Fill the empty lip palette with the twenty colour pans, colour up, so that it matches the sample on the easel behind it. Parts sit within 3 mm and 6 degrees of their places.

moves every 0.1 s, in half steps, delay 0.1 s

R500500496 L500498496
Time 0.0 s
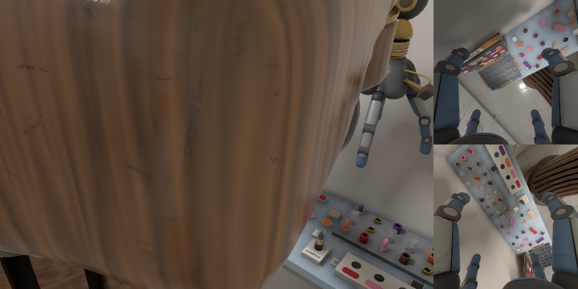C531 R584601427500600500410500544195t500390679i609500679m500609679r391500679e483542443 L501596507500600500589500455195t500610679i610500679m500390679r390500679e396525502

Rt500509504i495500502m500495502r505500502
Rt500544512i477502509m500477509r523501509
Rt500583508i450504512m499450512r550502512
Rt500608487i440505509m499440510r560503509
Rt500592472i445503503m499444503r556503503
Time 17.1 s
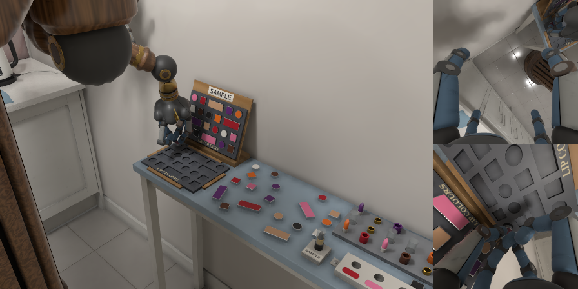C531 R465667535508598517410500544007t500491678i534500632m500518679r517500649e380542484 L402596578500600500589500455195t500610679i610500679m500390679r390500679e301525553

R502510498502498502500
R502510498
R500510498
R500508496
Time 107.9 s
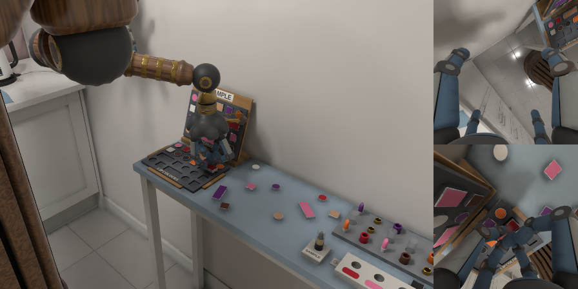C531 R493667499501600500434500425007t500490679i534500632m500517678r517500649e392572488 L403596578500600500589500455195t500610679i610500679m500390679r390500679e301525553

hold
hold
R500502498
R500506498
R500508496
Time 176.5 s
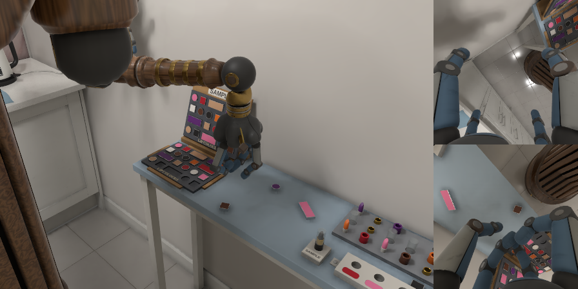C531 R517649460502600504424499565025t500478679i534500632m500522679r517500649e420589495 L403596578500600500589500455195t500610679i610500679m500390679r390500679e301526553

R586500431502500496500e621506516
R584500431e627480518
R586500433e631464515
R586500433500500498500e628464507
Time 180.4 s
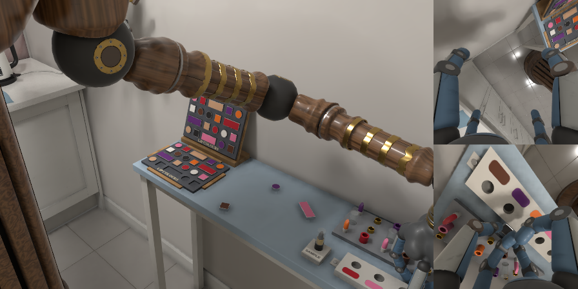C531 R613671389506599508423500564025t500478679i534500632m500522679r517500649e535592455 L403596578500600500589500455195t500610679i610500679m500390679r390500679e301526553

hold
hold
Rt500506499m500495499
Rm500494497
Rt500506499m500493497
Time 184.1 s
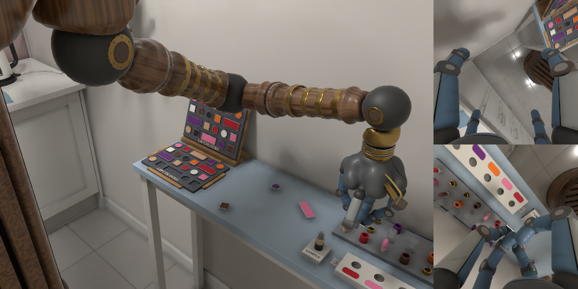C531 R582644412508599508423501564007t500491679i534500632m500517678r517500649e506599478 L403596578500600500589500455195t500610679i610500679m500390679r390500679e301526553

R416500563e402508545
R416500563e399506543
R416502563e393502540
R416502563e389498534
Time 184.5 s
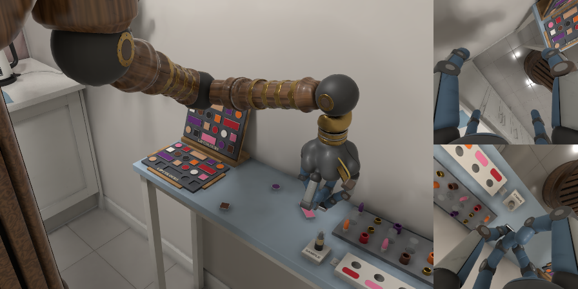C531 R563644426508599508423501564007t500491679i534500632m500517678r517500649e484601488 L403596578500600500589500455195t500610679i610500679m500390679r390500679e301526553

R416500563500502502500e386496525
R416500563e381490523
R416500563e381486517
R416500563e380484507
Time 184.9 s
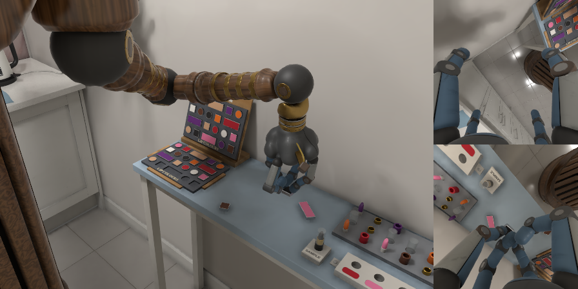C531 R545644441508599508424501565007t500491679i534500632m500517678r517500649e458600494 L403596578500600500589500455195t500610679i610500679m500390679r390500679e301526553

R417502561e377482500
R419500561502500502500e378476494
R419500561e379474486
R419500561e380472478
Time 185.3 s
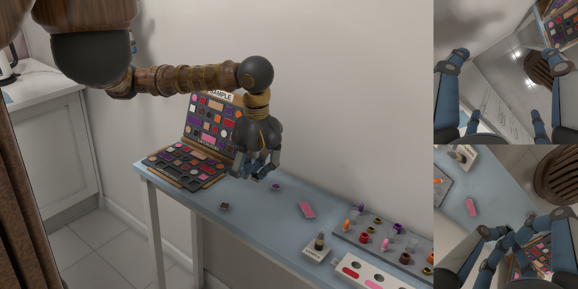C531 R526644455508599508424501565007t500491679i534500632m500517678r517500649e430597494 L402596578500600500589500455195t500610679i610500679m500390679r390500679e301526553

R419500561e380470472
R419500559e385468465
R419500559e390466457
R417498559e397466450
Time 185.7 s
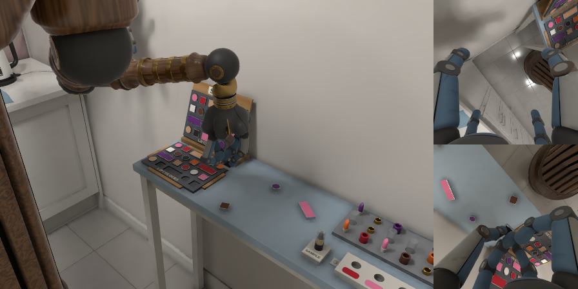C531 R507644469508599508424501565007t500491679i534500632m500517678r517500649e402590487 L402596578500600500589500455195t500610679i610500679m500390679r390500679e301526553

R417500559e403466447
R417500559e414466444
R417500559500502502500e420466443
R417500559e428466443
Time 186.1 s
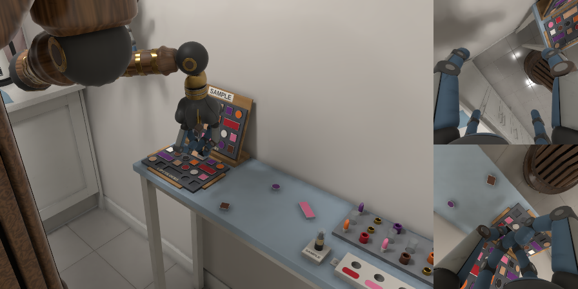C531 R488644483508599508424501565007t500491679i534500632m500517678r517500649e379583474 L402596578500600500589500455195t500610679i610500679m500390679r390500679e301526553

R417504557e437486436
R417512557e447502434
R422528551e455506438
R428544548
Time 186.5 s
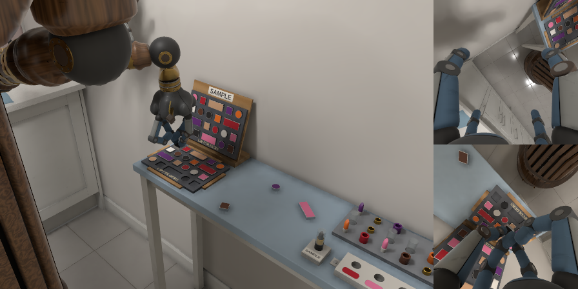C531 R469646496507599507425501566007t500491679i534500632m500517678r517500649e365579459 L402596578500600500589500455195t500610679i610500679m500390679r390500679e302525553

R441556538
R457560527
R472554517
R485546508e500522486
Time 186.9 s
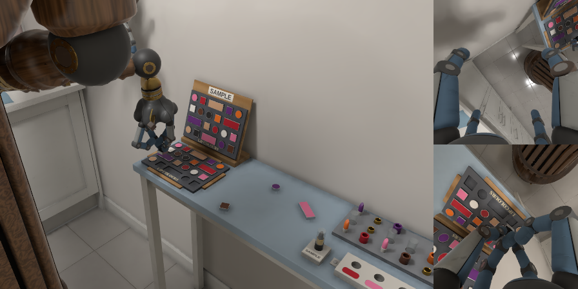C531 R455658505507599507425501566007t500491679i534500632m500517678r517500649e359581450 L402596578500600500589500455195t500610679i610500679m500390679r390500679e302526553

R494534501e503522490
R498524498502500500500
R498512500
hold
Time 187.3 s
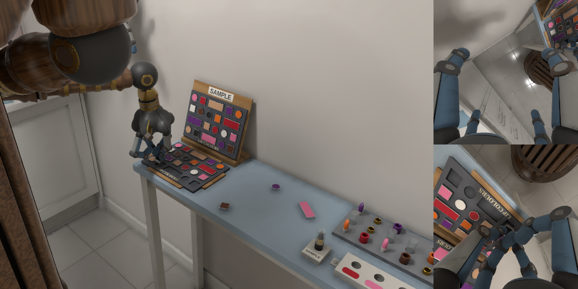C531 R453666507507599508425500566007t500491679i534500632m500517678r517500649e359585447 L403596578500600500589500455195t500610679i610500679m500390679r390500679e302525553

hold
R502498496
hold
hold
R505500494
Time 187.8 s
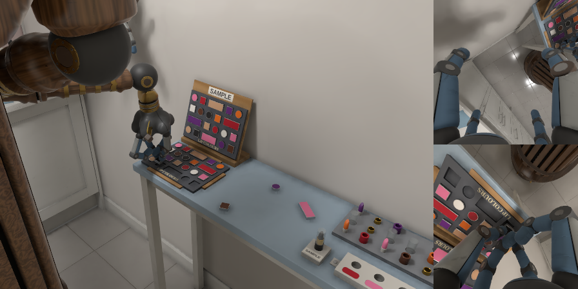C531 R453667507507599508425500566007t500491679i534500632m500517678r517500649e359585447 L402596578500600500589500455195t500610679i610500679m500390679r390500679e302526553

hold
hold
hold
R500500496
R500504496
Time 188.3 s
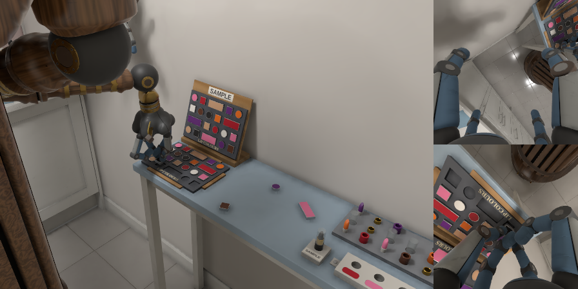C531 R453667506507599508425500566007t500491679i534500632m500517678r517500649e359585447 L403596578500600500589500455195t500610679i610500679m500390679r390500679e302526553

hold
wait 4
R500498498
hold
R500500498
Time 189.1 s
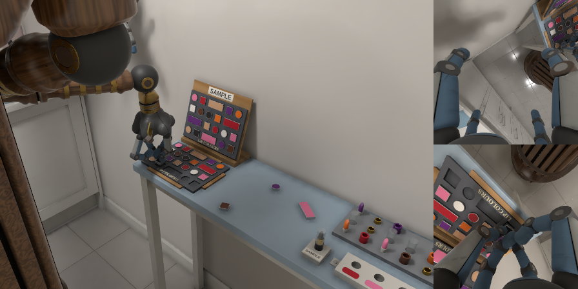C531 R453668506507599508425500566007t500491679i534500632m500517678r517500649e359585447 L403596578500600500589500455195t500610679i610500679m500390679r390500679e302526553

R500500498
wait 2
R500502498
R500506498
R500508498
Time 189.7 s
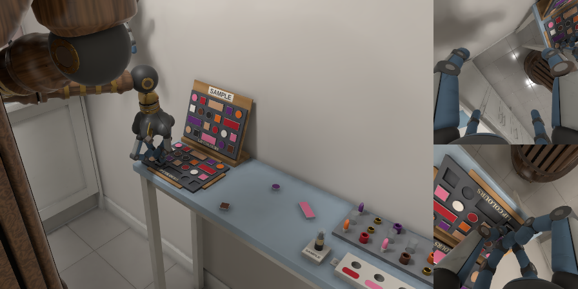C531 R453668506507599508425500566007t500491679i534500632m500517678r517500649e359585447 L403596578500600500589500455195t500610679i610500679m500390679r390500679e302526553

R500510498
R500510498
R500508498
hold
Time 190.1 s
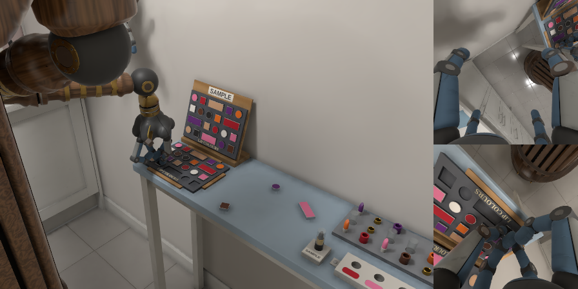C531 R453671507507599508425500566007t500490679i534500632m500517678r517500649e360586447 L403596578500600500589500455195t500610679i610500679m500390679r390500679e302526553

hold
Rt500496500m500503500
hold
Rt500495500
Rt500495501m500503500
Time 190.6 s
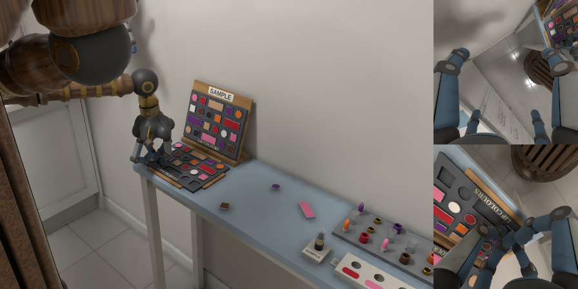C531 R453671507507599508425500566010t500489678i534500632m500518677r517500649e360586447 L403596578500600500589500455195t500610679i610500679m500390679r390500679e302526553

Rt500495501m500503500
Rt500495500
Rt500495500
Rt500495500
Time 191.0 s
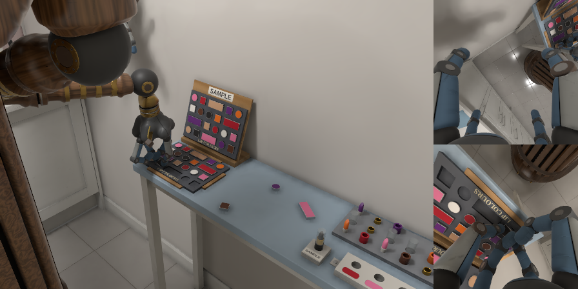C531 R453671507507599508425500566019t500483679i534500632m500522678r517500649e360586447 L402596578500600500589500455195t500610679i610500679m500390679r390500679e302526553

Rt500496500m500500501
hold
hold
R504490496
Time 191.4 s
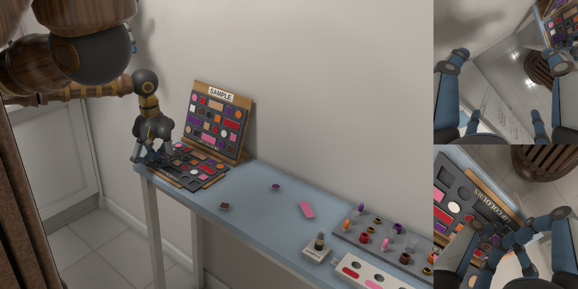C531 R453671507507599508425500566025t500478679i534500632m500523679r517500649e360586447 L402596578500600500589500455195t500610679i610500679m500390679r390500679e302526553

R509482493
R517474488500496500500e507500511
R532470482500492500500e514508518
R551470474500488502500e526514533
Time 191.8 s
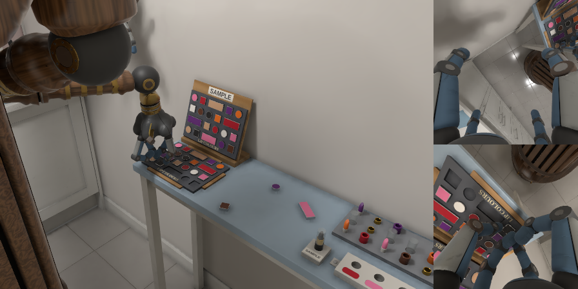C531 R455667506507599508424500565025t500478678i534500632m500522679r517500649e360586448 L402596578500600500589500455195t500610679i610500679m500390679r390500679e302525553

R568474465498486502500e539522545
R583482457498482502500e552532552
R594490450498478502500e566542556
R598496451498478502500e578548557
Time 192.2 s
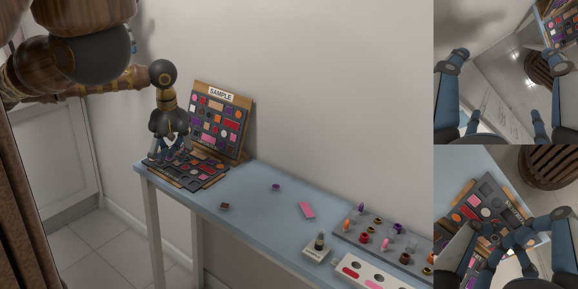C531 R469662499505600508417500556025t500478678i534500632m500522679r517500649e368591457 L403596578500600500589500455195t500610679i610500679m500390679r390500679e302526553

R598498451498478502500e585554552
R596498449498478500500
R597500447498478500500e590526559
R596500449498478500500e595502569
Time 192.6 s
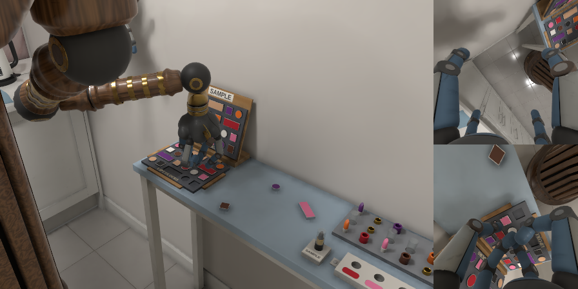C531 R491661488503600506408500540025t500477678i534500632m500522679r517500649e387602468 L403596578500600500589500455195t500610679i610500679m500390679r390500679e301526553

R596500451498478500500e600486574
R596500451498476500500e604494562
R596498451496476500500e609492555
R598498449496478500500e610494545
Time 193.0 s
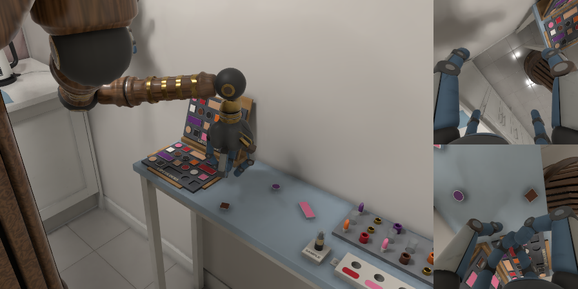C531 R512661478501600505403499523025t500477678i534500632m500522679r517500649e409601484 L402596578500600500589500455195t500610679i610500679m500390679r390500679e301526553

R598500451498478498500e612486541
R596500449498478498500e610496527
R596498451496478498500e608510510
R596500451496478498500e609492512
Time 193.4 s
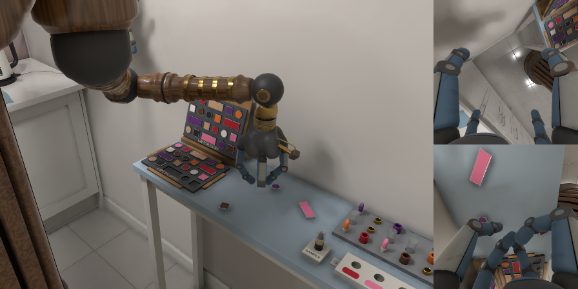C531 R534661467499600503400499506025t500477678i534500632m500522679r517500649e436600493 L403596578500600500589500455195t500610679i610500679m500390679r390500679e301526553

R594500450498478498500e606490508
R583500457498480498500
R571504462498484498500
R554508472498488498500
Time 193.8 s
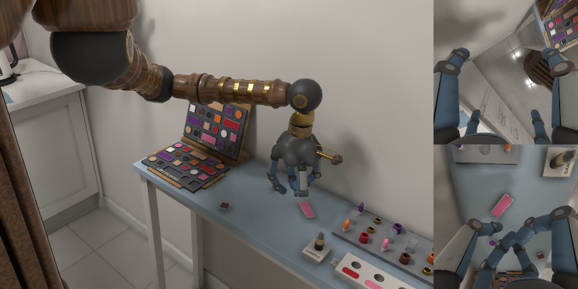C531 R555662457499600501401499489025t500477678i534500632m500522679r517500649e460600494 L403596578500600500589500455195t500610679i610500679m500390679r390500679e301526553

R536510480498492498500
R519510490500496498500
R509508495500498498500
hold
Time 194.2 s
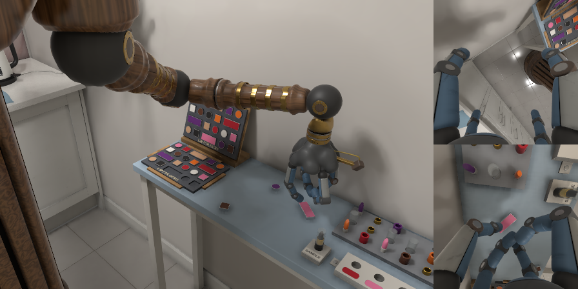C531 R564664452499600500402499482025t500477678i534500632m500522679r517500649e469602492 L403596578500600500589500455195t500610679i610500679m500390679r390500679e301526553

R500500498500500498500
hold
R500500498
hold
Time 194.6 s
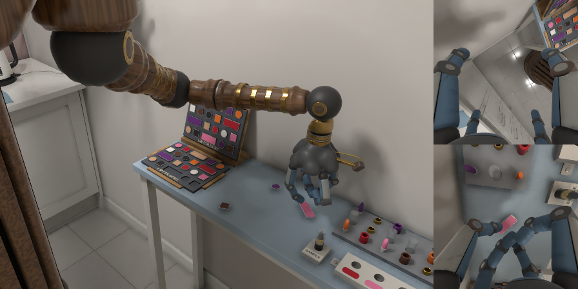C531 R564664452500600500402500481025t500477678i534500632m500522679r517500649e469602491 L403596578500600500589500455195t500610679i610500679m500390679r390500679e301526553

hold
hold
R500500498
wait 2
R498512498
R498524498
R500528498
R500528498
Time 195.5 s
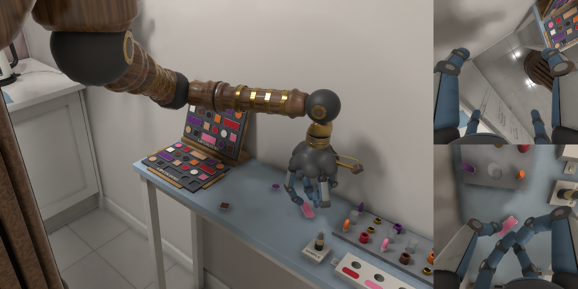C531 R564667452500600500402500481025t500477678i534500632m500522679r517500649e468603491 L403596578500600500589500455195t500610679i610500679m500390679r390500679e301526553

R500522498
R500514498
hold
hold
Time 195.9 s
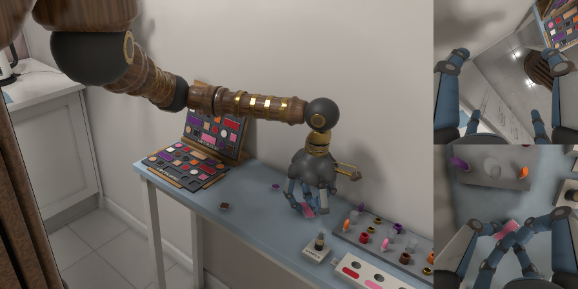C531 R564672452500600500402500481025t500477678i534500632m500522679r517500649e468605490 L403596578500600500589500455195t500610679i610500679m500390679r390500679e301526553

hold
Rt500506499m500495498
hold
Rt500506499m500495498
Rt500506499m500495498
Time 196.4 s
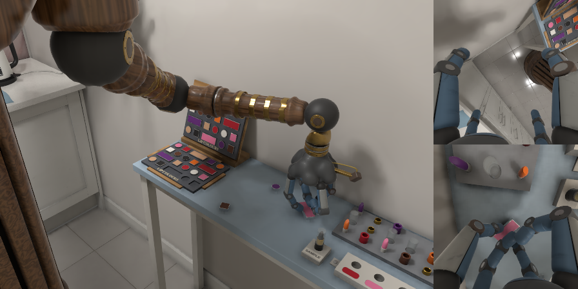C531 R564672452500600500402500481018t500482678i534500632m500519677r517500649e467605490 L403596578500600500589500455195t500610679i610500679m500390679r390500679e301526553

Rt500506499m500495499
Rt500506499
Rt500506499m500495499
Rt500506499m500494497
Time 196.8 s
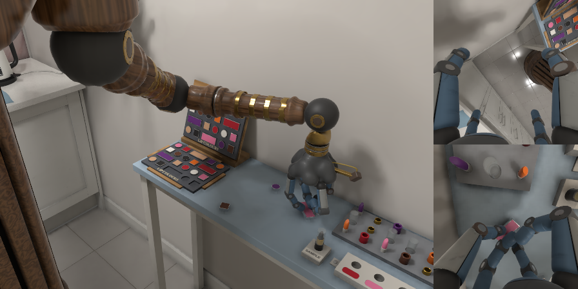C531 R564672452500600500402500481008t500488677i534500632m500516677r517500649e467605490 L403596578500600500589500455195t500610679i610500679m500390679r390500679e301526553

Rm500494497
Rt500508497
R498504498
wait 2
R498500498
R498496498
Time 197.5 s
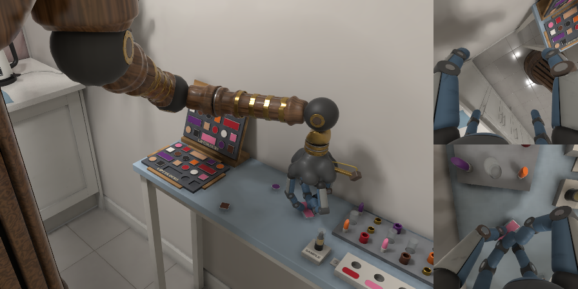C531 R564672452501600500402501481007t500491678i534500632m500517678r517500649e467605490 L403596578500600500589500455195t500610679i610500679m500390679r390500679e301526553

R498492498
R496486500e496500500
R487480505500498500500e488500503
R477478509500496500500e475496507
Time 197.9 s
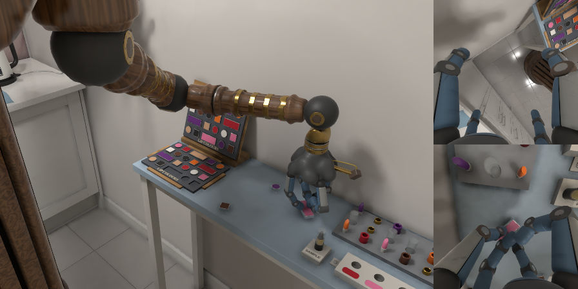C531 R563670453500600500402500481007t500491678i534500632m500518678r517500649e467604490 L403596578500600500589500455195t500610679i610500679m500390679r390500679e301525553

R462478516500492500500e461496508
R447480522500490500500e445496508
R432488531500488500500e427498506
R422494535500484502500e413500502
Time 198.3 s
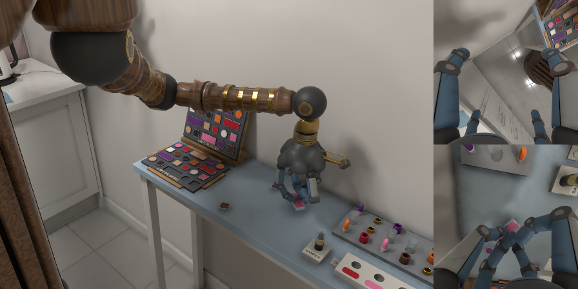C531 R555665456501600500403501476007t500491678i534500632m500518678r517500649e458604492 L403596578500600500589500455195t500610679i610500679m500390679r390500679e301526553

R413498540500482502500e404500495
R408500544500482502500e394500490
R404500545500482502500e393496486
R404500547500480502500e393490482
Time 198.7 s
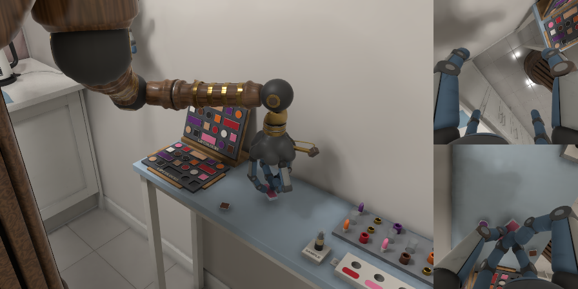C531 R536665466501600500407501463007t500491678i534500632m500518678r517500649e435604490 L402596578500600500589500455195t500610679i610500679m500390679r390500679e301525553

R406500548500480502500e396488476
R404500545502482502500e399486470
R404498545502482502500e401484465
R404500545500480502500
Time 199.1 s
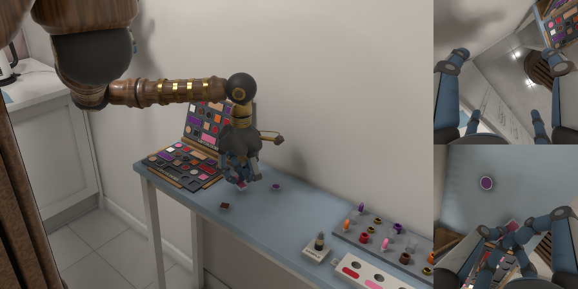C531 R514665476501600500413501450007t500491678i534500632m500518678r517500649e410602484 L402596578500600500589500455195t500610679i610500679m500390679r390500679e301526553

R404500543500480502500
R402500543500482502500
R403500541500482502500e417480448
R405500540500482502500e426484445
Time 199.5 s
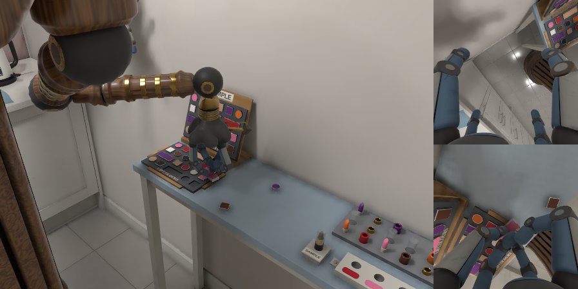C531 R492665487501600500422501438007t500491678i534500632m500518678r517500649e388597474 L402596578500600500589500455195t500610679i610500679m500390679r390500679e301525553

R414500534500484502500e437482451
R424500528500486502500e448484458
R441504521502488502500
R456508515502490500500
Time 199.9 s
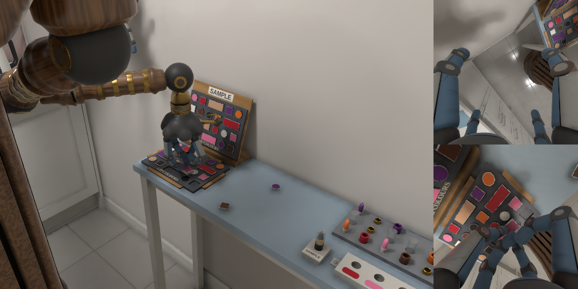C531 R472665495501600500430500428007t500491678i534500632m500518678r517500649e373593461 L402596578500600500589500455195t500610679i610500679m500390679r390500679e301526553

R471508509500494500500
R481508506
R492508501500498502500
R498506498
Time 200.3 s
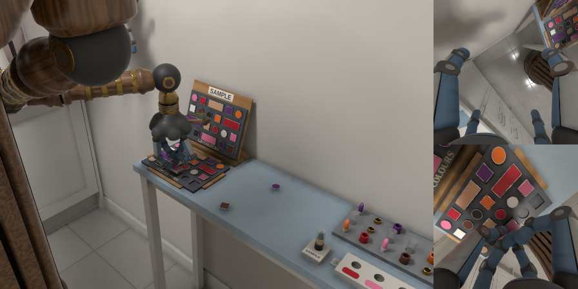C531 R465667498501600500434500425007t500491678i534500632m500518678r517500649e369592457 L403596578500600500589500455195t500610679i610500679m500390679r390500679e302526553

R500502498
hold
hold
hold
hold
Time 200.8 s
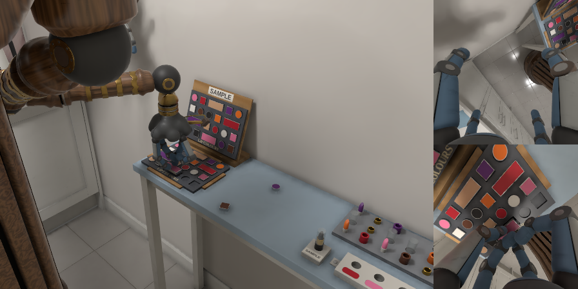C531 R464668498500600500434500425007t500491678i534500632m500518678r517500649e369592457 L402596578500600500589500455195t500610679i610500679m500390679r390500679e301526553

R500502496
R501504494
R501508494
R500510496
R500510498
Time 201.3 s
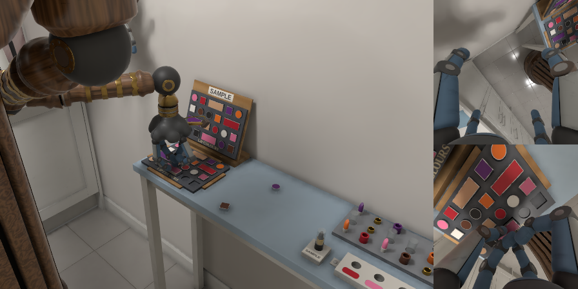C531 R464669497500600500434500425007t500491678i534500632m500518678r517500649e369593456 L403596578500600500589500455195t500610679i610500679m500390679r390500679e301526553

R500508498
hold
hold
Rt500496500m500503500
hold
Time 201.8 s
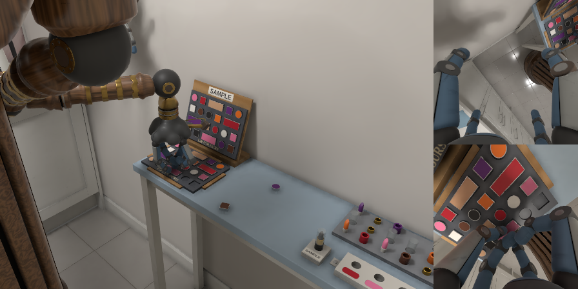C531 R464671497500600500434500425007t500491678i534500632m500518678r517500649e369593456 L402596578500600500589500455195t500610679i610500679m500390679r390500679e301526553

Rt500495500
Rt500495501m500503500
Rt500495500m500501500
Rt500495500
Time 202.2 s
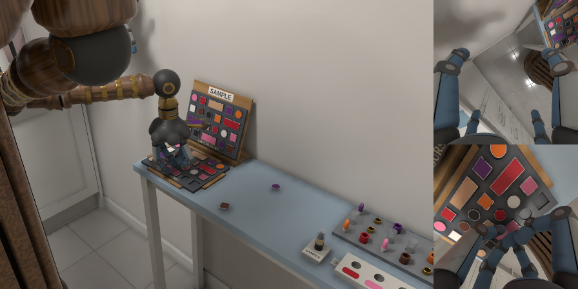C531 R464671497500600500434500425015t500486678i534500632m500521678r517500649e369593456 L403596578500600500589500455195t500610679i610500679m500390679r390500679e301526553

Rt500495500m500501501
Rt500495501
hold
Rt500498500
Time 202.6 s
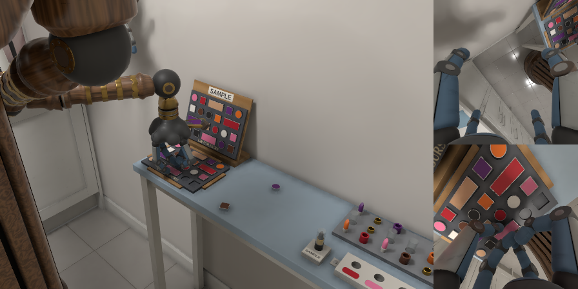C531 R464671497500600500434500425023t500480679i534500632m500522679r517500649e369593456 L403596578500600500589500455195t500610679i610500679m500390679r390500679e301526553

hold
hold
R502492496
R507482495502502500500
R519474492502506500500
